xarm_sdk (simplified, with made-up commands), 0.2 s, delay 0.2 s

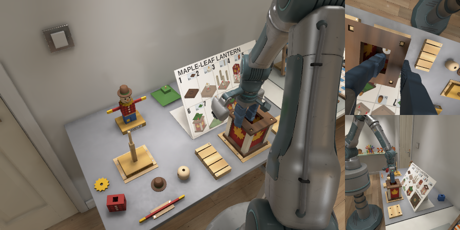R 380 -324 153, 1 0 -100, 12 99 0, 41. Base. Camera 39 240 852, 54 -41 -73, -61 -79 -1
arm.set_servo_cartesian([380.1, -323.9, 153.3, -179.9, 0.5, 173.3])
arm.set_gripper_position(387)
base.move(0.0, 0.0, 0.0)

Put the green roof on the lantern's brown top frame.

arm.set_servo_cartesian([379.9, -323.6, 189.1, -179.9, 0.5, 173.3])
base.move(0.1, 0.2, 0.0)
